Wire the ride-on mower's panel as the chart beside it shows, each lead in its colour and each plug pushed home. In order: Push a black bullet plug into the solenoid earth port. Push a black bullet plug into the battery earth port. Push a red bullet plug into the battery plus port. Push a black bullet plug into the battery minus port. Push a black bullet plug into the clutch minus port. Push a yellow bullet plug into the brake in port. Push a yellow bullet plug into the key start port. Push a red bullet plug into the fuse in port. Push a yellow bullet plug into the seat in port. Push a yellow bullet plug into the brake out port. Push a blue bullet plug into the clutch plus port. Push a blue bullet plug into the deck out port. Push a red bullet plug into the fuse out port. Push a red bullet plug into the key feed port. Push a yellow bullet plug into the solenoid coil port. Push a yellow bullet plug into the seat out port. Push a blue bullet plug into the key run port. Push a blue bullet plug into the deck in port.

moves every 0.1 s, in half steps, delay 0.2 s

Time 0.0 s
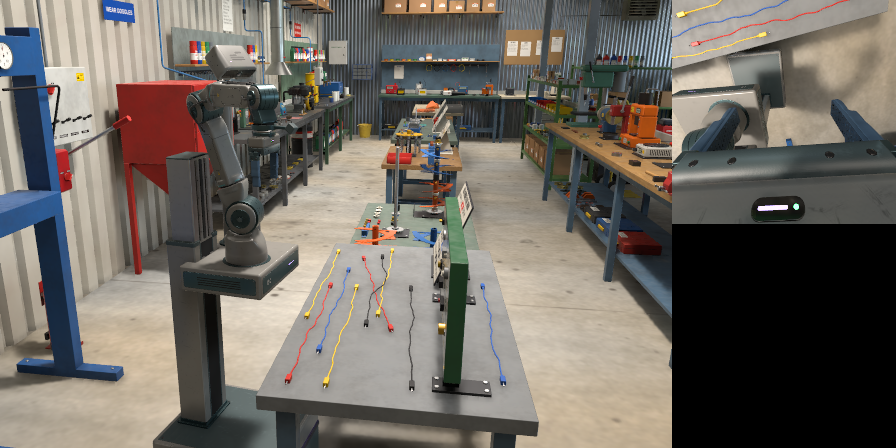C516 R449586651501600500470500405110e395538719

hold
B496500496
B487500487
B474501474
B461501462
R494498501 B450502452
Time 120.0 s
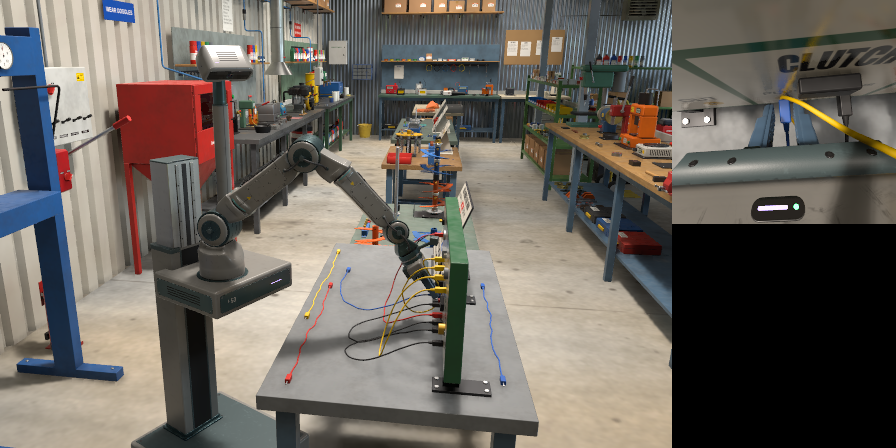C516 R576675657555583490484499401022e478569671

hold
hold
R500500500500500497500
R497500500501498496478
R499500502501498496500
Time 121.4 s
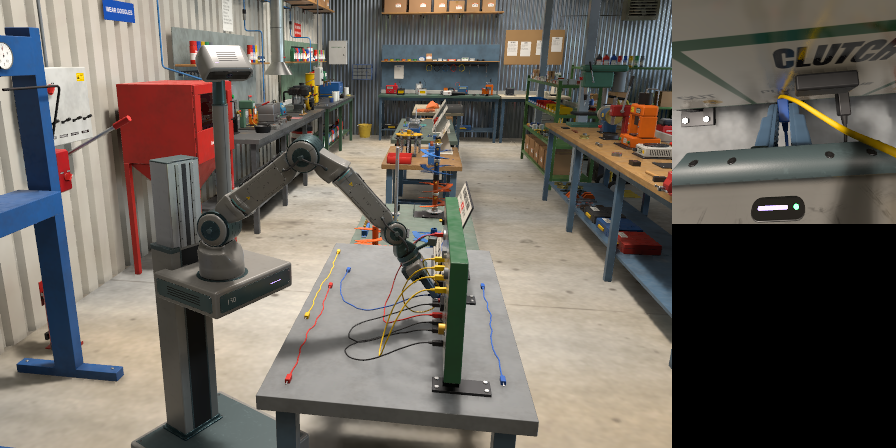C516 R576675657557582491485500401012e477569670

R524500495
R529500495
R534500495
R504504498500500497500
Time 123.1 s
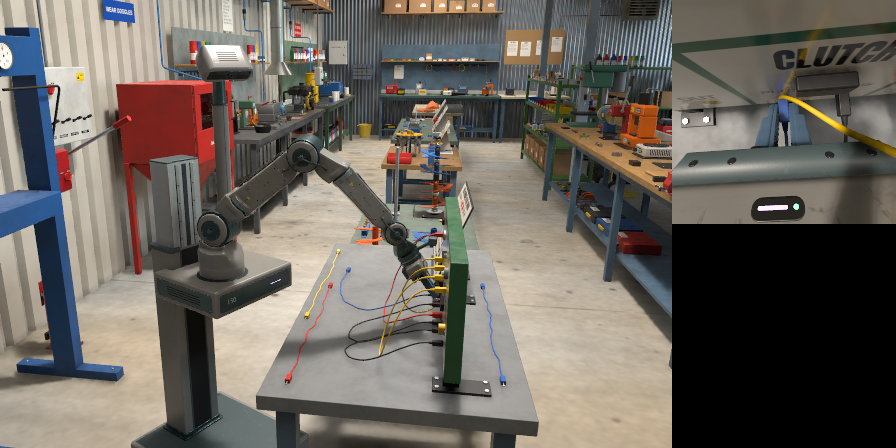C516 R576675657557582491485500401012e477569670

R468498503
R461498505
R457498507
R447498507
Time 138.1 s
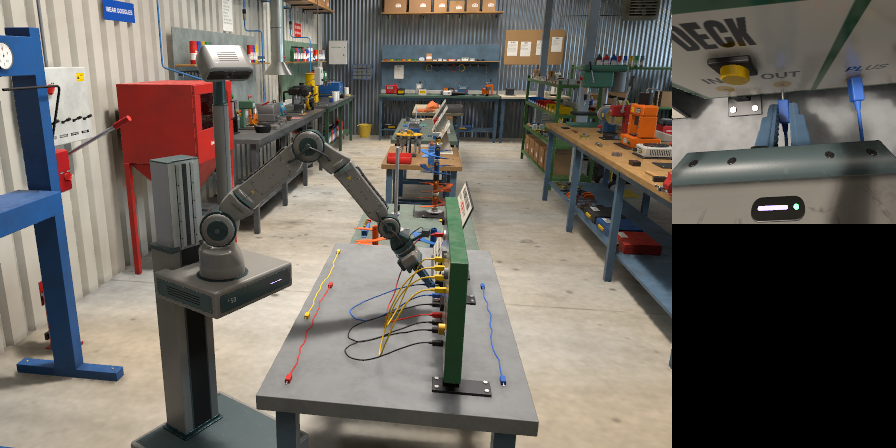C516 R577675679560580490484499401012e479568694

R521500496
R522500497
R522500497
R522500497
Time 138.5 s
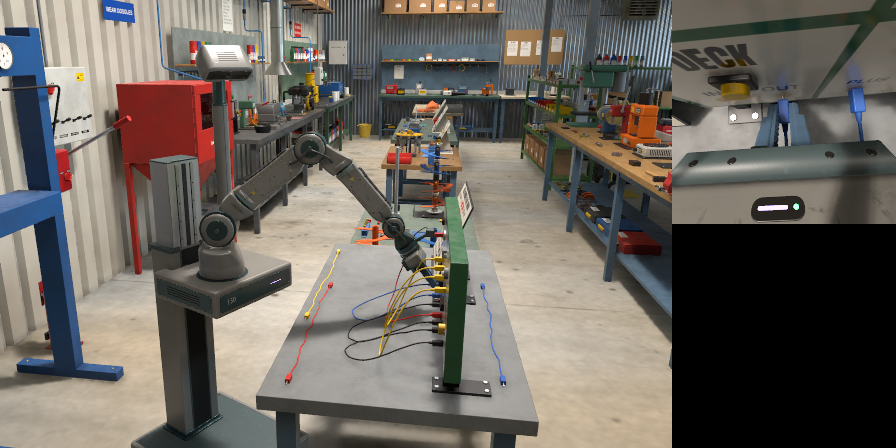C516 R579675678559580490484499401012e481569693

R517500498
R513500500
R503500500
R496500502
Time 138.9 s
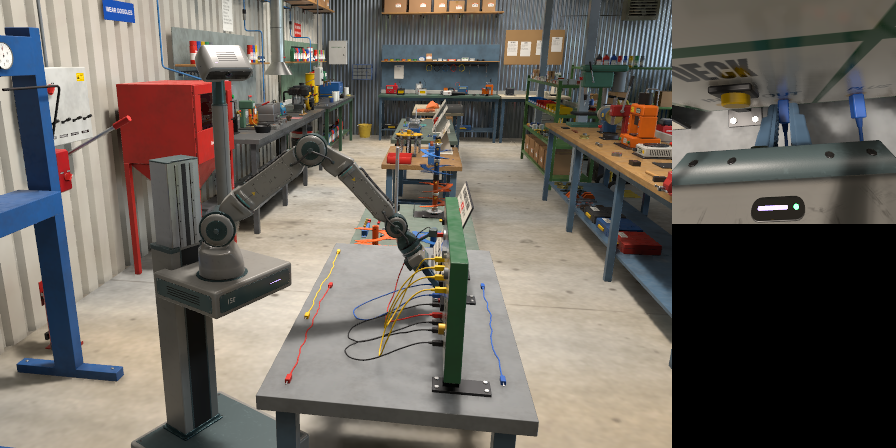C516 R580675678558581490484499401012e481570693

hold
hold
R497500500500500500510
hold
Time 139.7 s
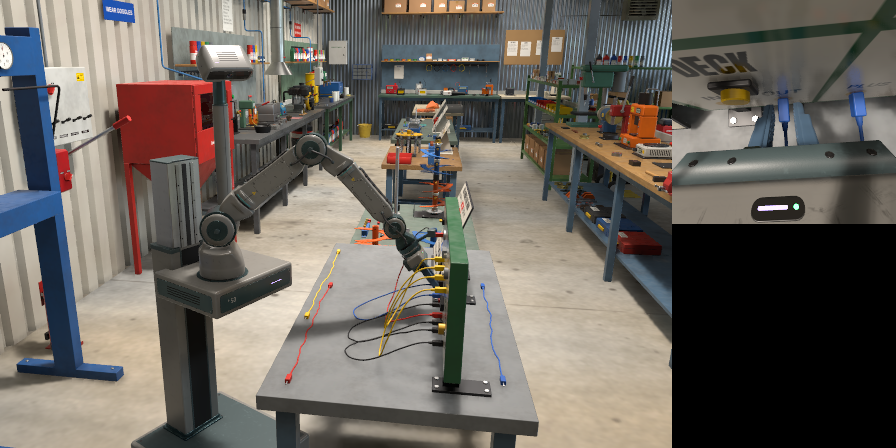C516 R580675678560580490484499401022e480568693

R436418504502490501500
R432400504502482501500
R431392505500474503500
R430396510499464502500
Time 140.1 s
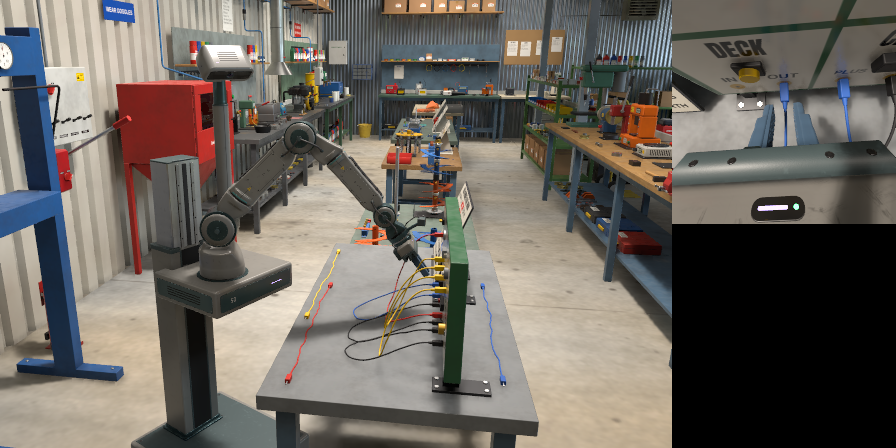C516 R568661680560580493489500401022e465554689

R426404514499456502500e395452430
R422426523502450501500e406464446
R419452537502446501500e420474457
R417486543502444501500
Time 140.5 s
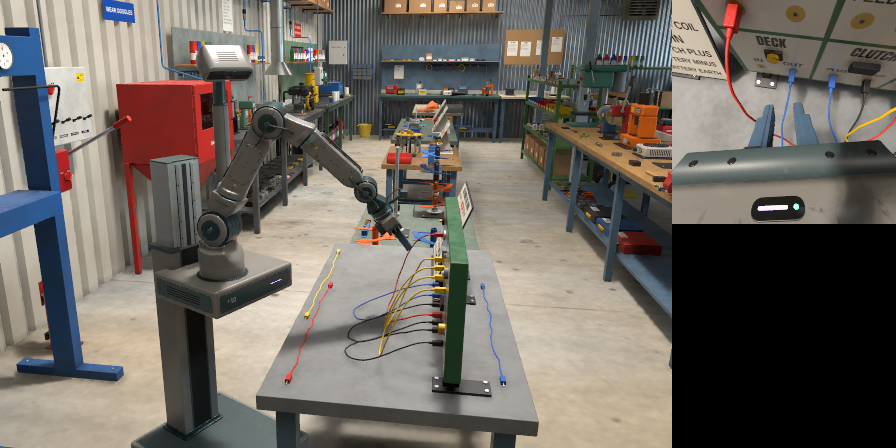C516 R553640682559580508516498401022e443543675

R415512549500446503500
R414536557502446501500
R412552563500446500500
R413562562500446500500
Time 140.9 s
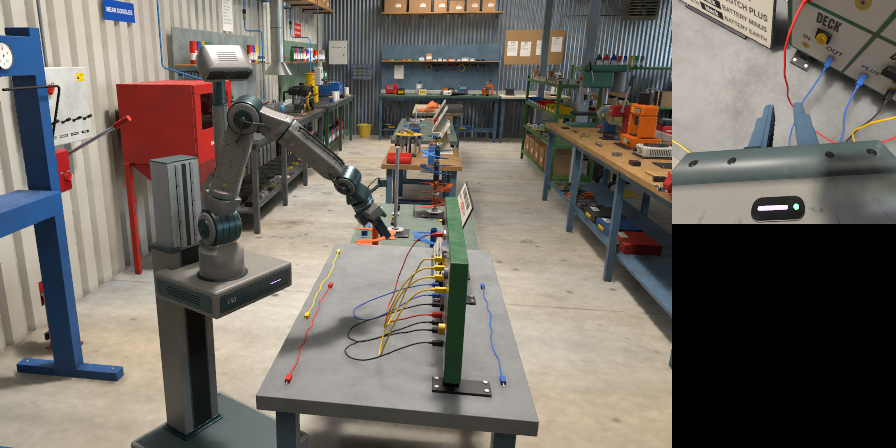C516 R532640693549581532556498417022e433541667

R414568563502446501500
R418570565500448503500
R420572565499448502500
R423572565500446500500
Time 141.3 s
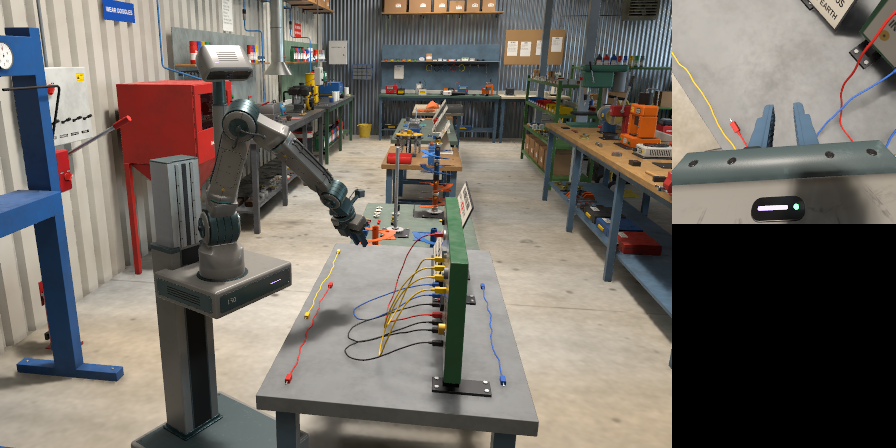C516 R516653705535581546581499441022e436547654

R428572558500448500500
R438574548499452502500
R449578541499458502500
R468570526500472500500
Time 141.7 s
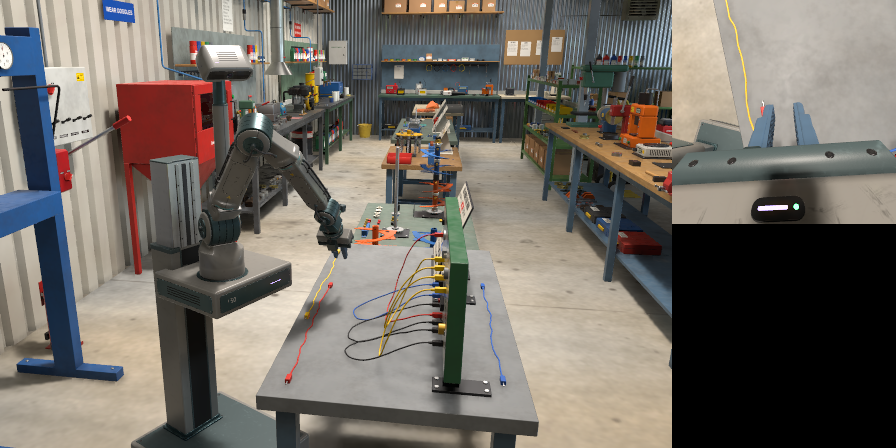C516 R501669718515582555597498476022e449557647

R484558511500486500500
R493534502
R500512500
hold
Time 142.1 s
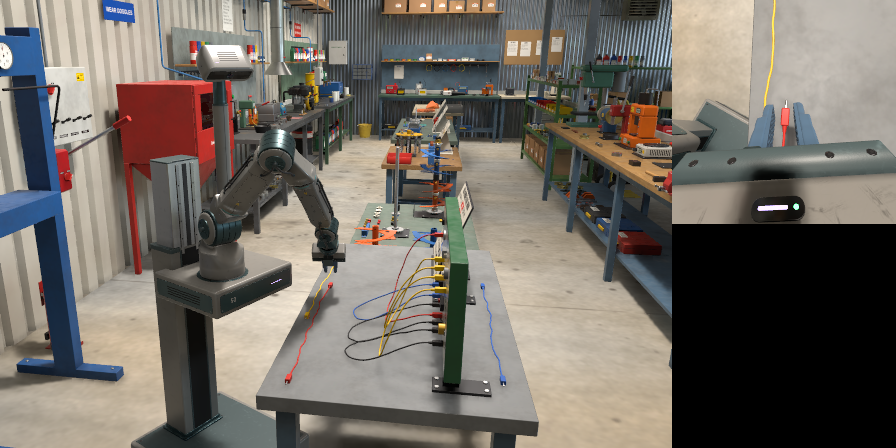C516 R495683723504582557600499494022e461566645

hold
R500500500
hold
R500504500500504500500
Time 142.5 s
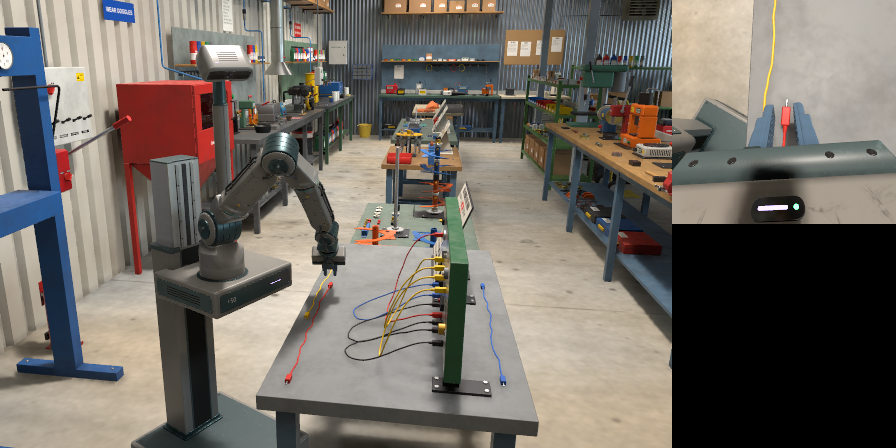C516 R495683723505582557600499494022e461566645

R501514498500514500500
R501528498500520500500
R501540498500520500500
R501544498500514500500
R498536499
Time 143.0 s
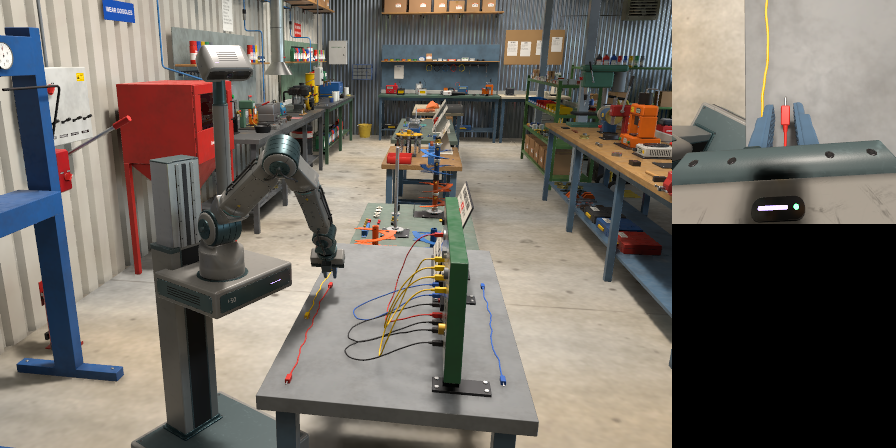C516 R495687723510582556599499483022e464570644

R498524499
hold
hold
R500502500500500500478
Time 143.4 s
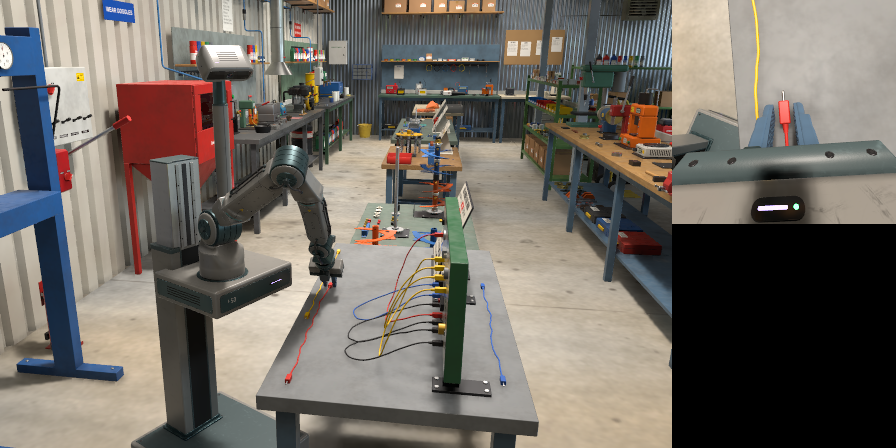C516 R495694722513582556598499479022e468575642

hold
hold
hold
hold
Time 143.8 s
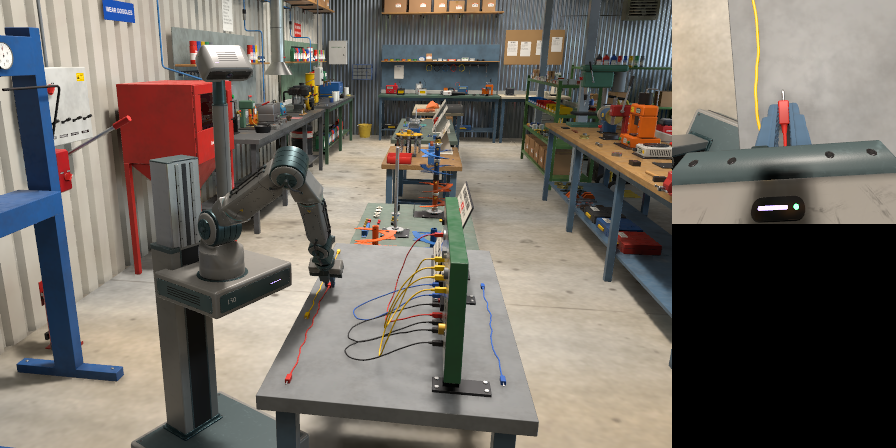C516 R495694722513582556598499479012e468575642

hold
R503476500500502500500
R510446497500504500500
R523418490500512500500
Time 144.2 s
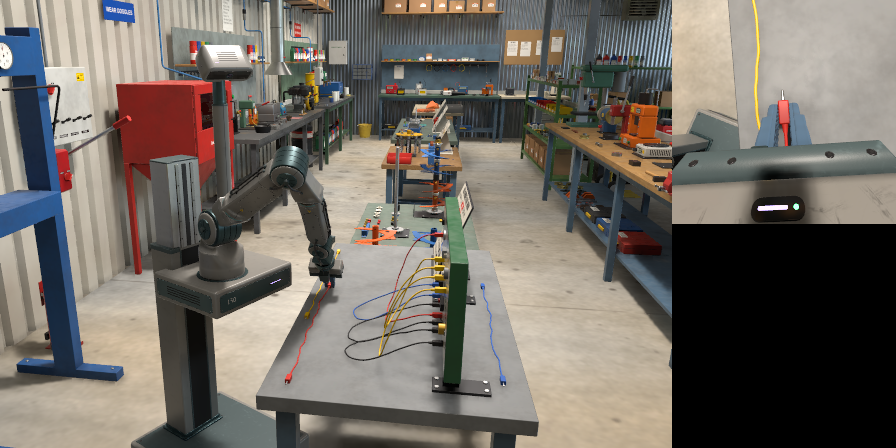C516 R495694722513582556598499479012e466573643

R541404479500522500500
R559400469500532500500
R568404464500540500500e423430542
R574408458500544500500e431438551
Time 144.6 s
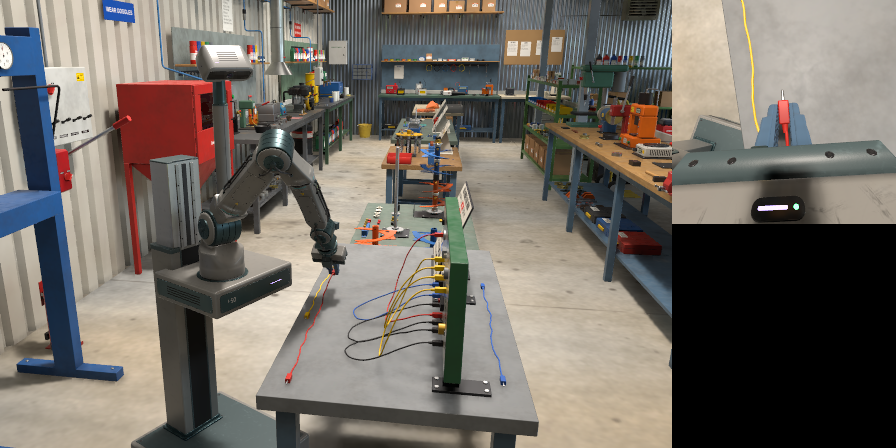C516 R503673718521582553593499464012e451557647

R577412455501546498500e441446558
R578414451501548498500
R579416449500550500500
R577424448500550500500
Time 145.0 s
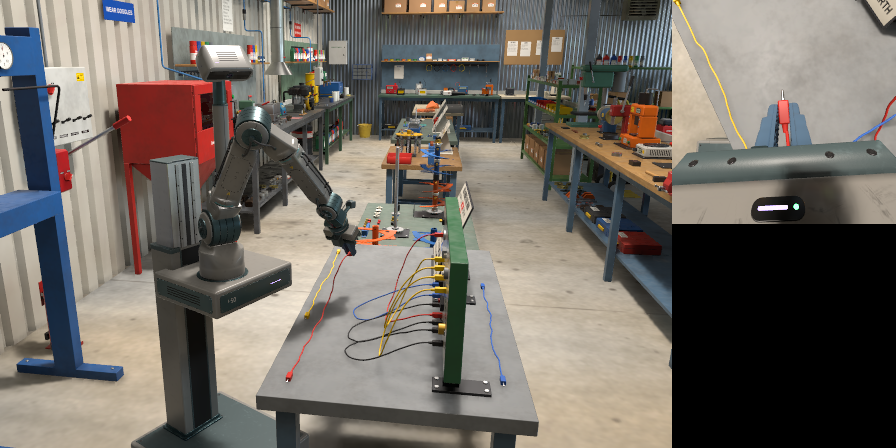C516 R519654709538582543576499435012e438545660

R577432448500552500500
R576442447500552500500
R576452450498552499500
R575468451500552497500
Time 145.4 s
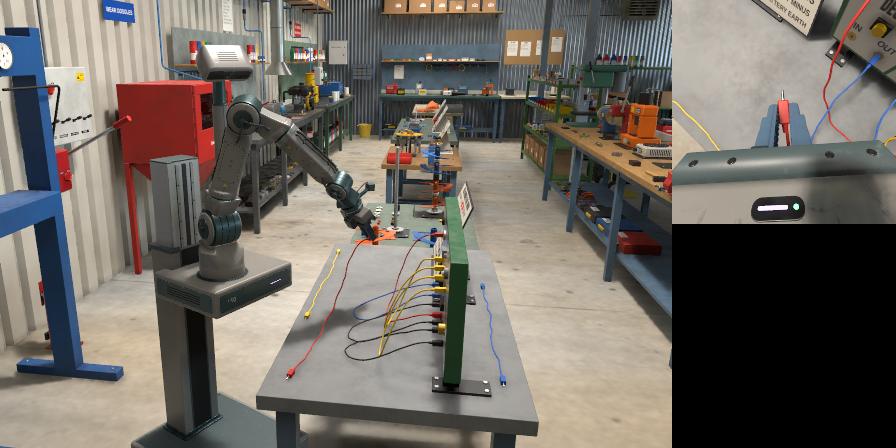C516 R533640699550582528550499414012e434540675

R576484452500552500500
R582500452500552500500
R587514455498550499500
R589524459498544499500
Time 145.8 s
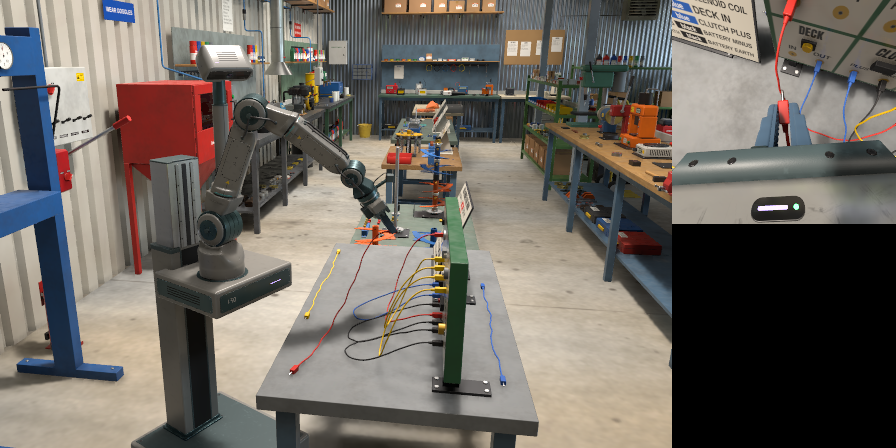C516 R550634689557582509515500401012e443542683

R587526465498536499500
R571520476498520499500
R550512488
R525506494500502500500
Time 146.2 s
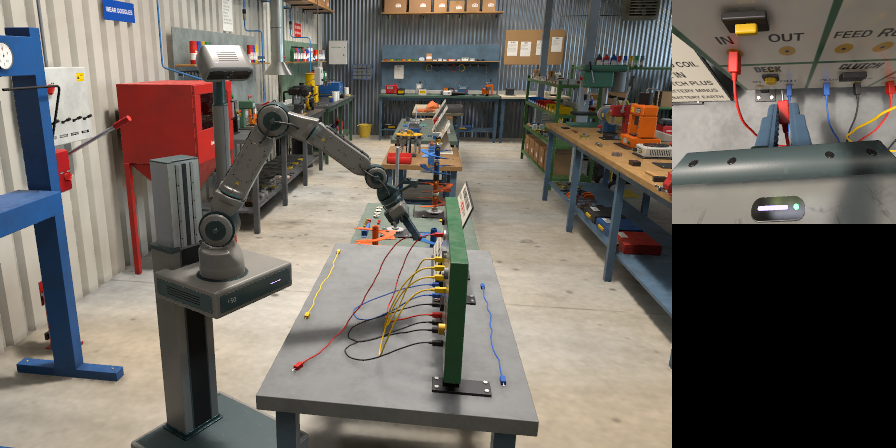C516 R568638681558581492485500401012e458549691

hold
hold
hold
hold
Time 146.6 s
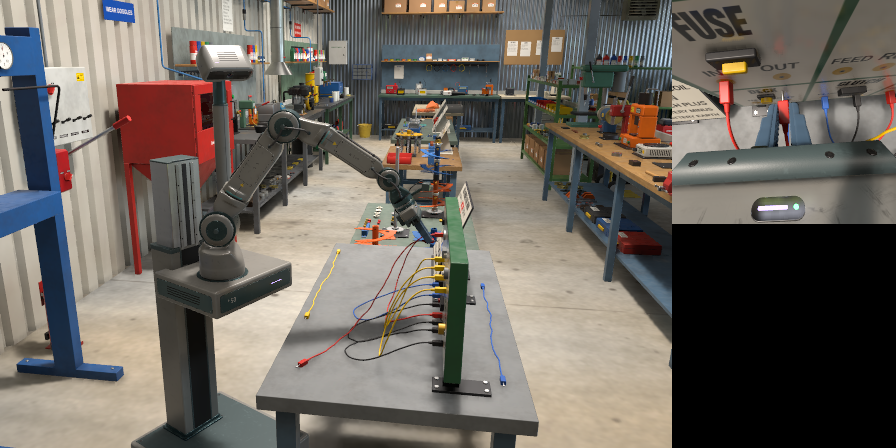C516 R573639680558581491484500401012e461551691

hold
hold
R508500499
R515500496
R518500496498500499500
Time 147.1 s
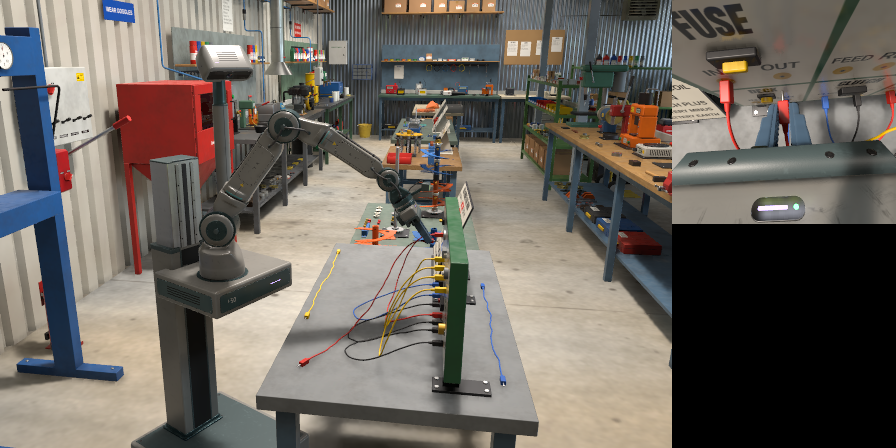C516 R574639680558581491484500401012e462552691

R518500496
R517500498
R518500496
R518498496
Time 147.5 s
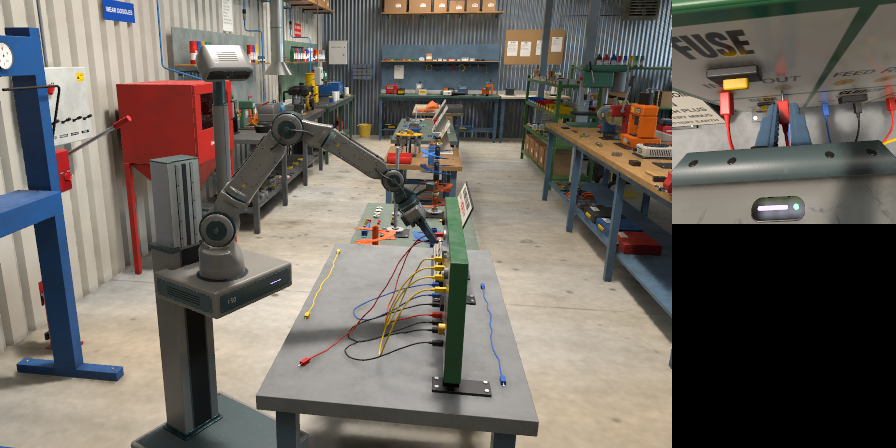C516 R578639679558581490484499401012e464554691

R522500497
R521500499
R521500499
R521500499
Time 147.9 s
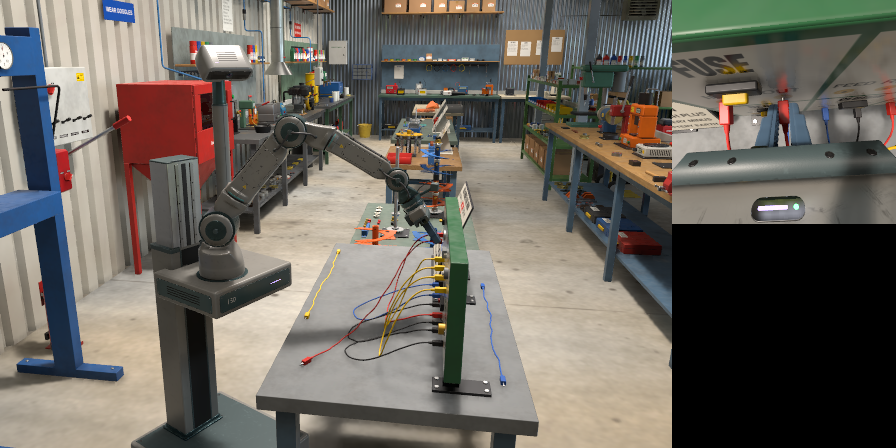C516 R579639678557582490484499401012e467555690

hold
R504500501
R496500502
R493500502
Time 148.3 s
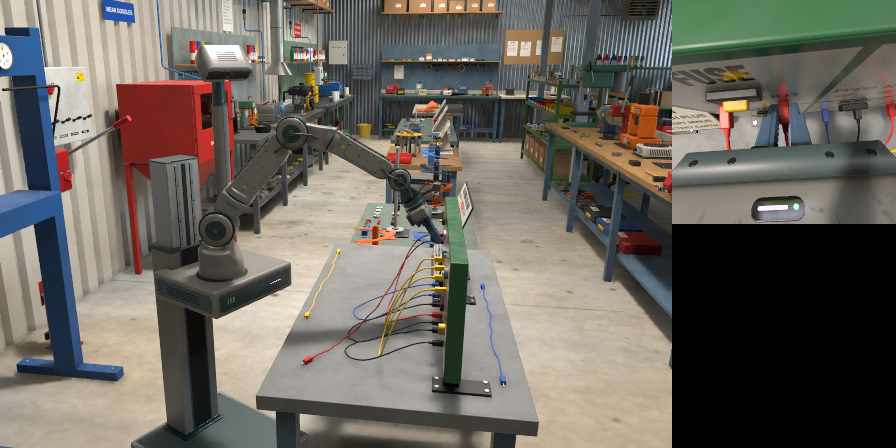C516 R580639678557582490484499401012e467556690

hold
hold
R497498500500500500500
hold
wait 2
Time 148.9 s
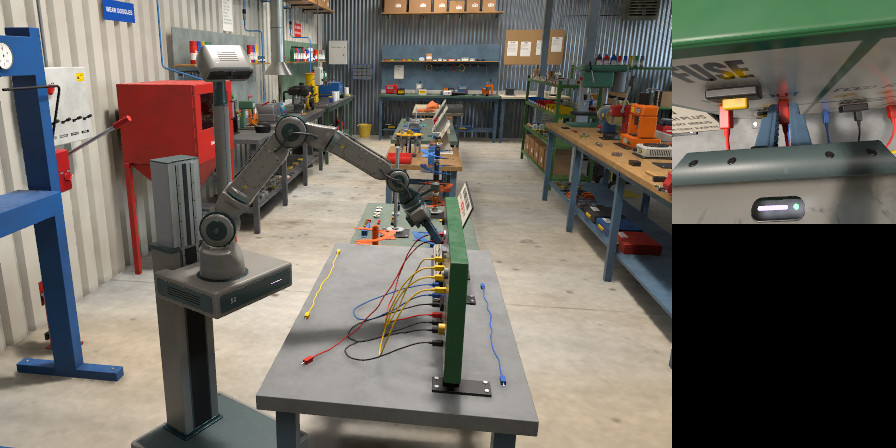C516 R580639678558581490484499401012e466555690

R500498500
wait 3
R499500502500500500510
hold
hold
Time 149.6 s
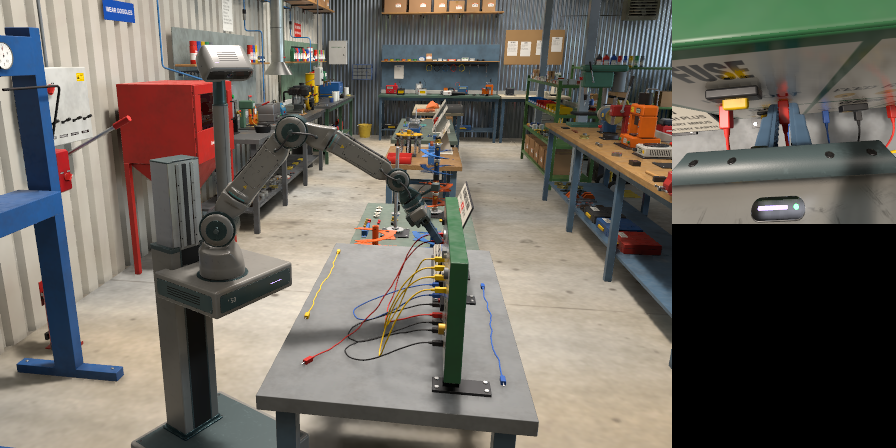C516 R580639678558581490484499401012e466555690

R487490500
R466474505
R440462492502508501500
R419464468502524501500
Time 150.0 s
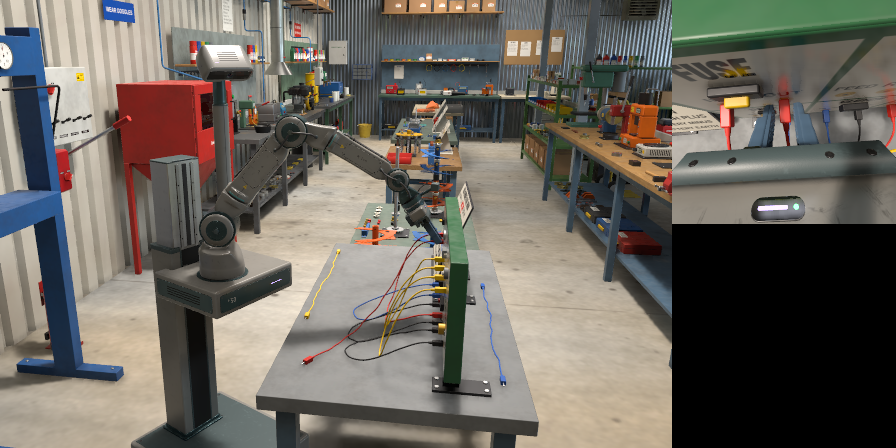C516 R577636679558581490484499401022e463553691

R410478447500540500500
R412494433499548502500
R418508423499552502500
R420518417499554502500
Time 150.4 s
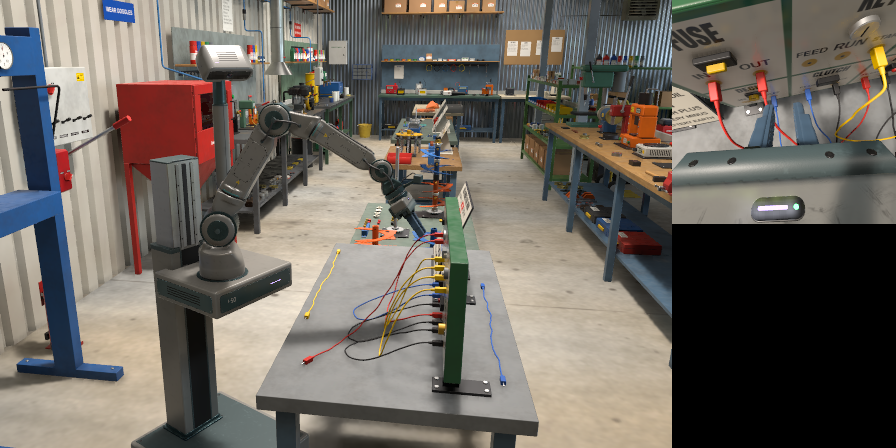C516 R559631669554581477460500408022e450545696

R420522417500556500500
R419526418500556500500
R419532418499554502500
R417536417499554502500
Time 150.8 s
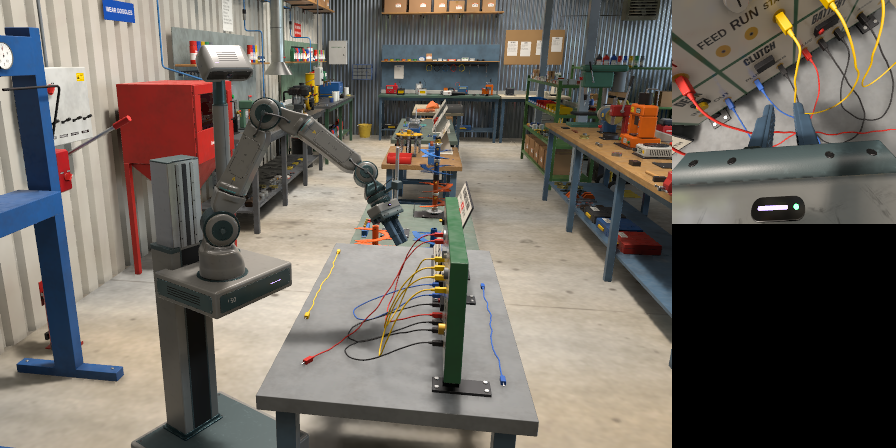C516 R542636652541581458427501431022e447544701

R417538417500554500500
R416540419500554500500
R415542420500554503500
R413542419500554503500
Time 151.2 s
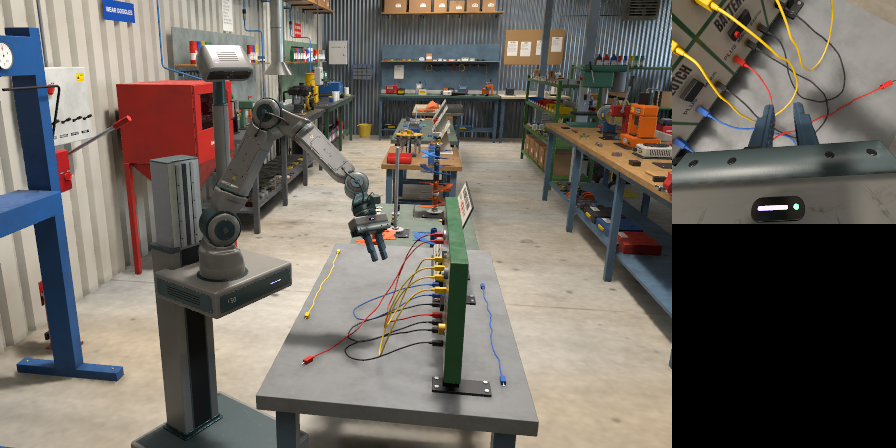C516 R525644634522581446407501465022e451546705

R415544420500552500500
R417546421500552500500
R418546423500552500500
R421548422500554500500
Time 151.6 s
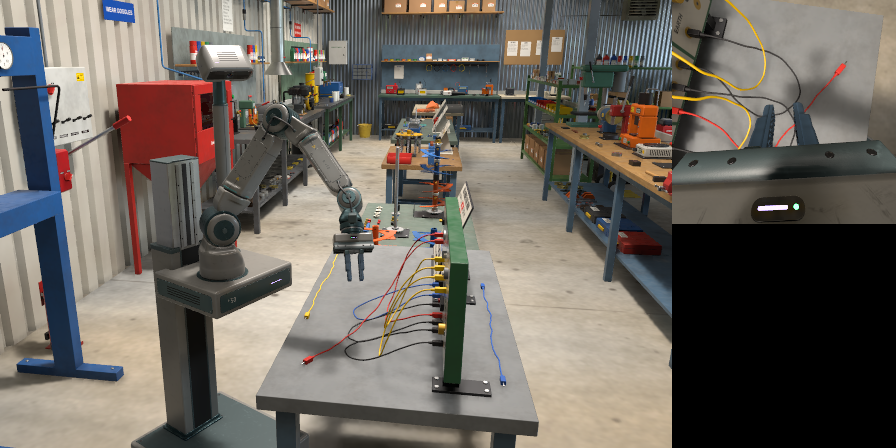C516 R506654617499582443400501503022e461552703

R422554423500554500500
R424562425500552500500
R434570432500548500500
R445576443500540500500
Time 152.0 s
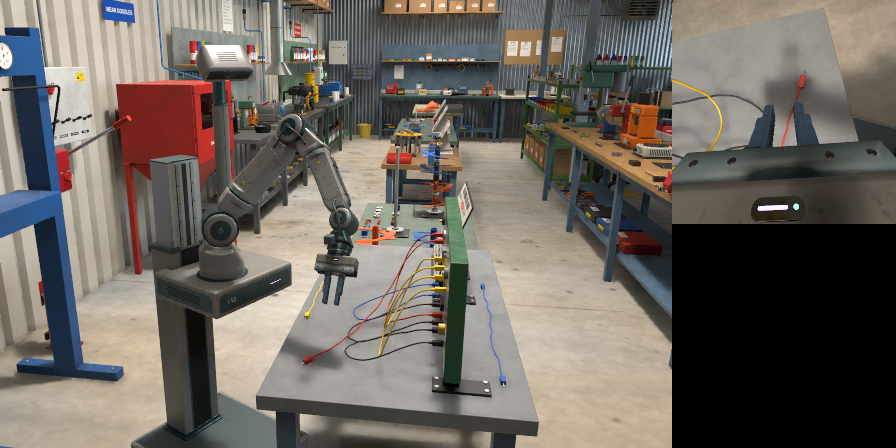C516 R492663603479582447407501537022e474562693

R465572461500526500500
R482560481500512500500
R494538495500504500500
R500516500
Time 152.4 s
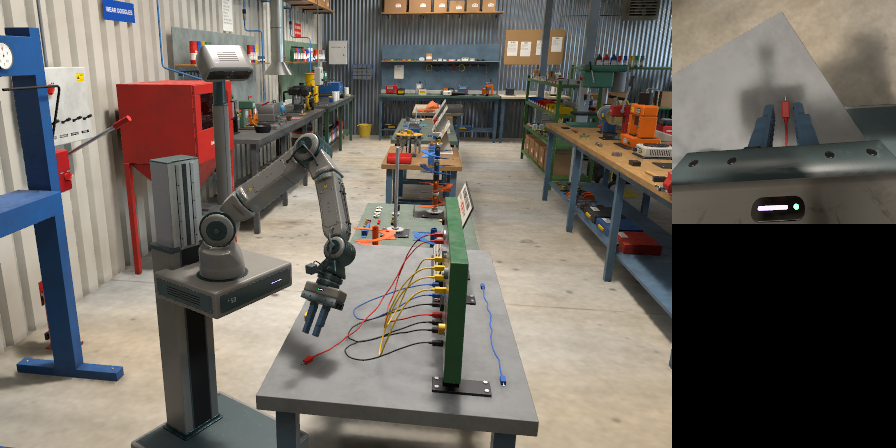C516 R481680592466582454420501560022e484574683

hold
R500500500
hold
R498510499
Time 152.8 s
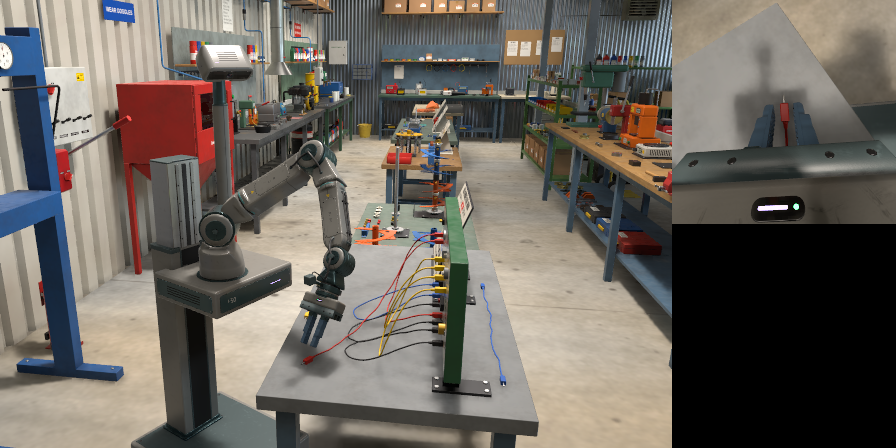C516 R481682592466582454420501560022e485575682

R498526496500502500500
R498538496
R498544496
R498538499
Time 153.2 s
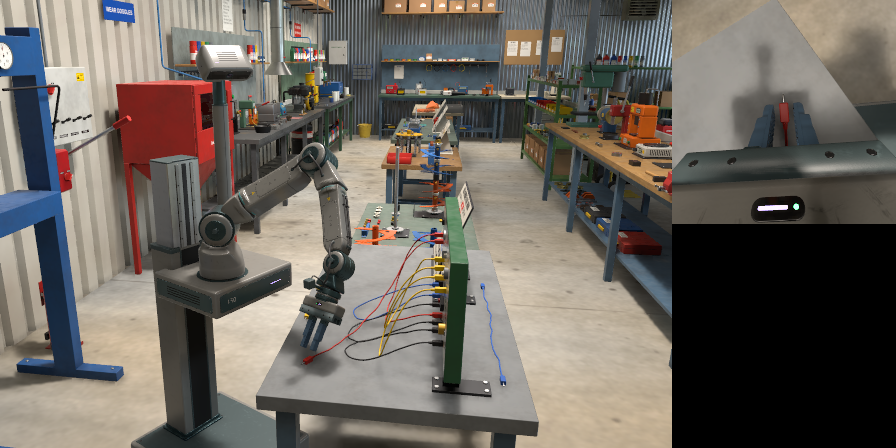C516 R481688591465582454421500561022e487579680

R500526500
R500514500
R500506500
hold
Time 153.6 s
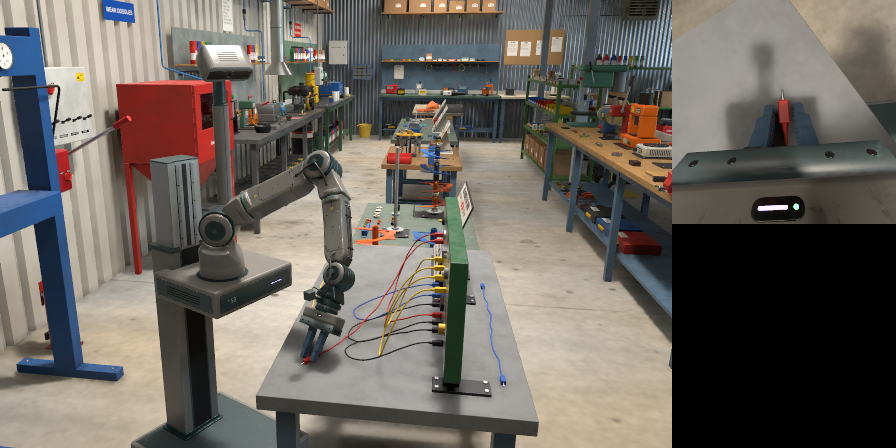C516 R481693591465582454421501561022e489583679

R500502500500500500478
hold
hold
hold
hold
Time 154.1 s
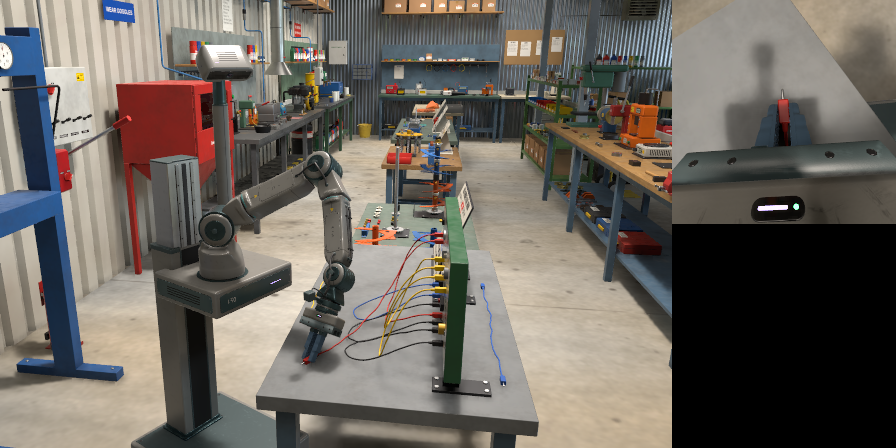C516 R481693591465582454421501561012e490583679

hold
R500474500500498500500
R504444505500494500500
R515414519500482500500
R531402531500468500500
R543404543500456500500
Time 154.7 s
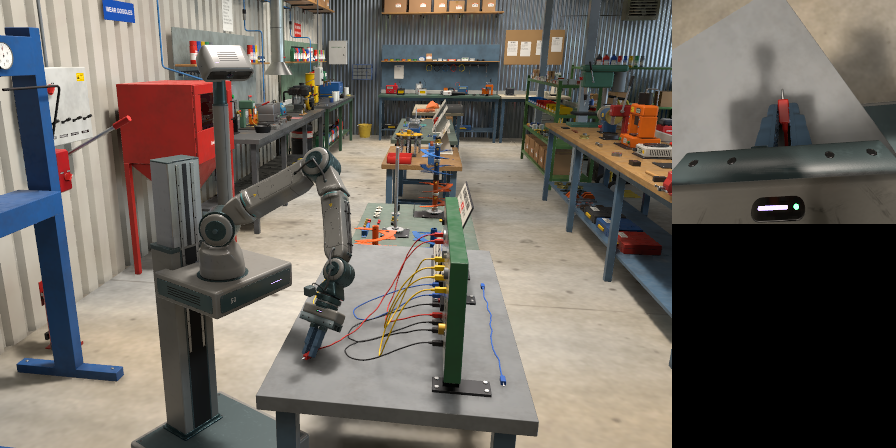C516 R483683592469582452417501556012e485575683

R548416552500450500500
R556426558499448502500
R560430560499448502500
R564430564500448500500
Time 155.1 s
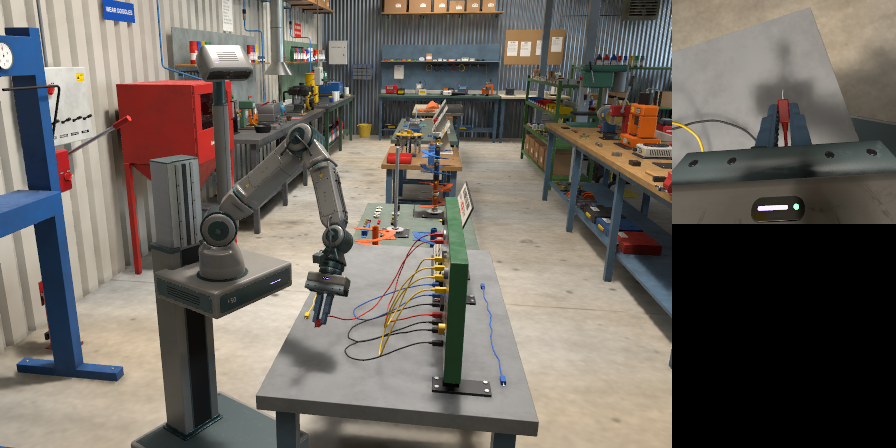C516 R493664603487582444403501523012e471559696

R566430565500448500500
R570434570500448500500
R573438573500448500500
R576440572500448500500
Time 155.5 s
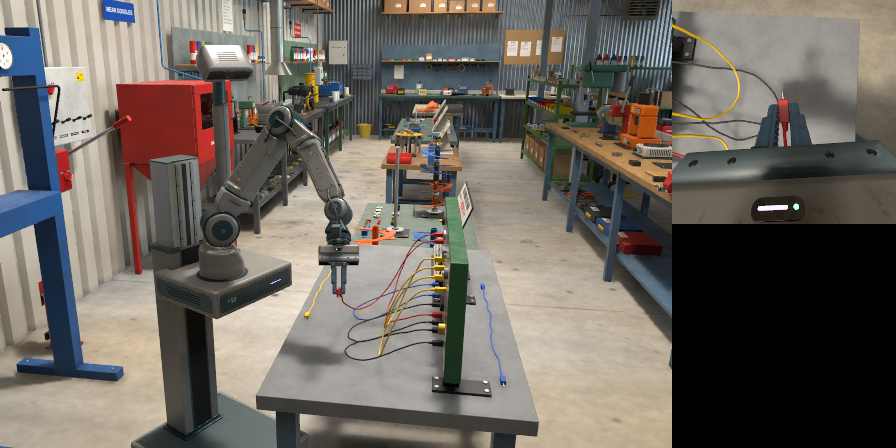C516 R505651616507582443401500489012e454548702

R576444572500448500500
R577454574500448500500
R579462575500446500500
R578472572501448498500
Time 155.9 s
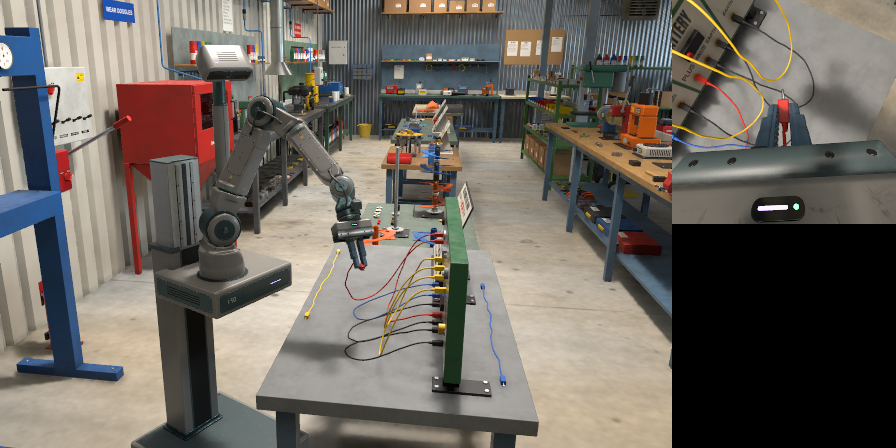C516 R523638634530581450414500448012e442542700

R576480568501448498500
R578490567500448500500
R579500565500446500500
R580512561503446500500
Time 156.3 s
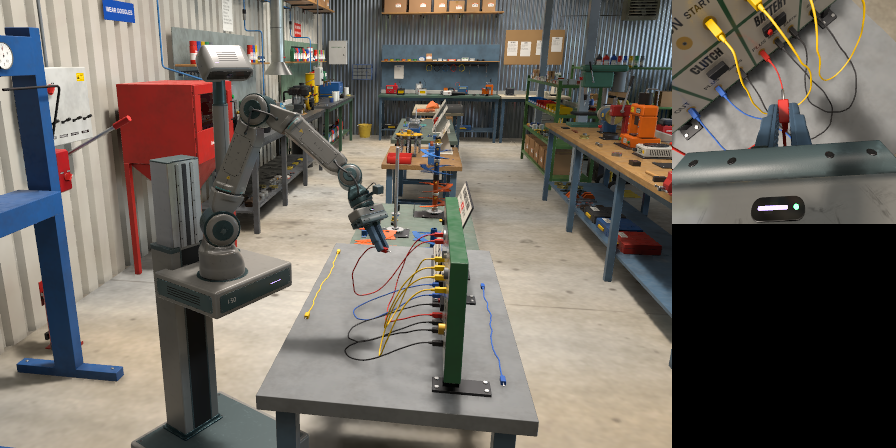C516 R540633649547581465441499420012e441541695

R583520553503448500500
R589526542501454498500
R590528531500462500500
R573520513500478500500
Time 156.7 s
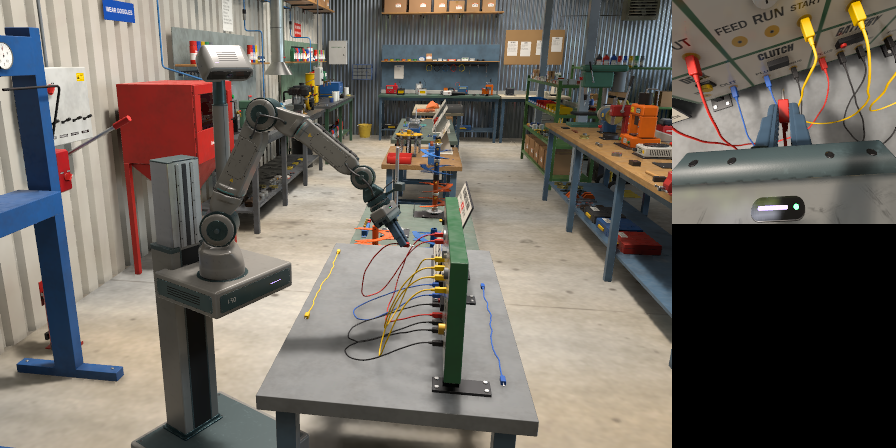C516 R555635659555581482470499404012e451545686

R550508500501492498500
R525502497
hold
R501502498
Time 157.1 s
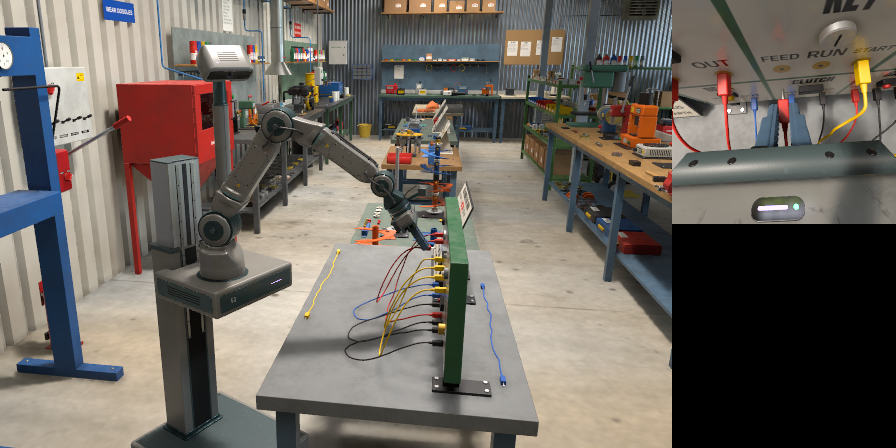C516 R569638662558581490484499401012e459550682

hold
hold
R508500499500500497500
R515500496499500494500
R518500496
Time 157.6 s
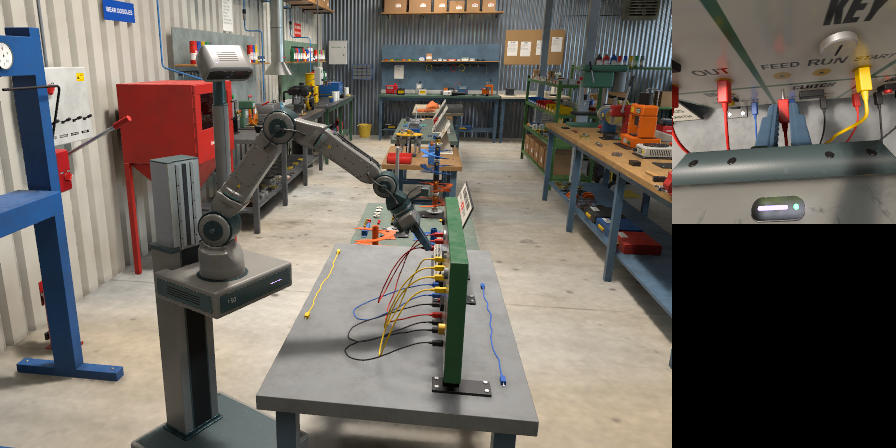C516 R570639662558581490484499401012e460551682

R518500496
R518500496
R518500496
R520500497
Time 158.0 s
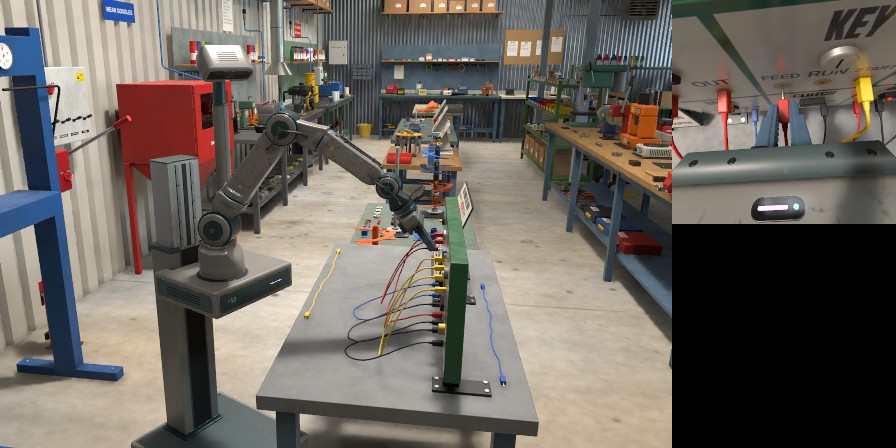C516 R574639661560580490484499401012e462553681

R522500497
R520500497
R522500497
R522500497
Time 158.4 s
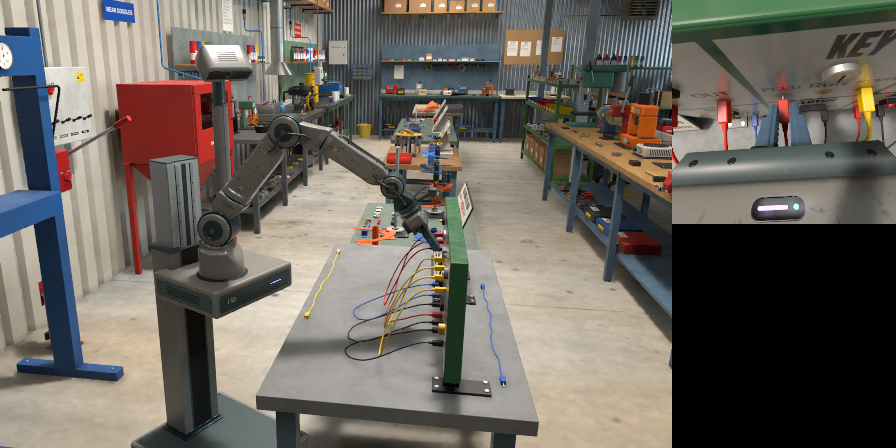C516 R576639660559580490484499401012e464554681

R514500498
R506500499
R497502500
R496500502
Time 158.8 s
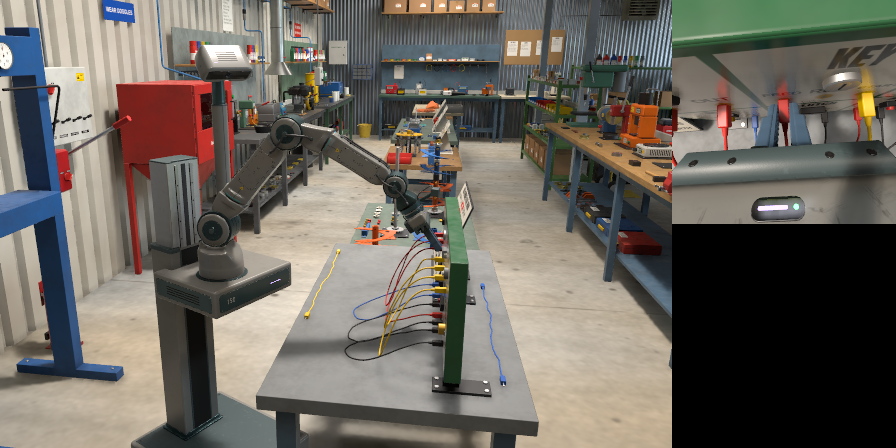C516 R577639660558581490484499401012e465555681

R496500502
hold
hold
R496500502500500500510
hold
